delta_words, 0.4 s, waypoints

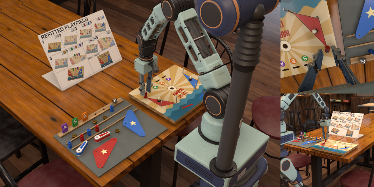R 28 1077 1422, 0 100 0, -69 0 -72, 30. Base. Camera 1154, 0 61 79, 100 0 0

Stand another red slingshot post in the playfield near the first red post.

R left 30 up 30 near 30 tipaway 0 B500500500
